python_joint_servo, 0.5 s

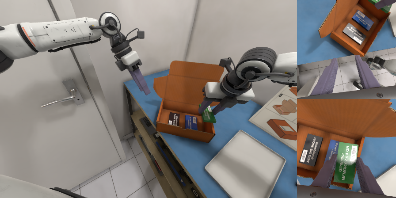R joints 114 34 -112 102 -88 68 58, 528 -138 978, 30 4 -95, 15 -99 0, 47. L joints 109 44 -100 88 -59 76 -3, 516 148 1044, 3 -42 -91, -69 -66 28, 44. Torso joints 357. Base. Camera 150 23 1333, 72 21 -67, 28 -96 0
right.servo_j([1.984, 0.597, -1.963, 1.783, -1.531, 1.193, 1.019])
right.gripper.move(0.047)
left.servo_j([1.902, 0.774, -1.752, 1.528, -1.036, 1.318, -0.051])
left.gripper.move(0.044)
torso.move(0.357)
base.move(0.000, 0.000, 0.000)

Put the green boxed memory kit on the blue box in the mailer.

right.servo_j([1.978, 0.446, -1.954, 1.711, -1.530, 1.216, 1.218])
right.gripper.move(0.044)
left.servo_j([1.903, 0.775, -1.751, 1.526, -1.034, 1.320, -0.053])
torso.move(0.356)
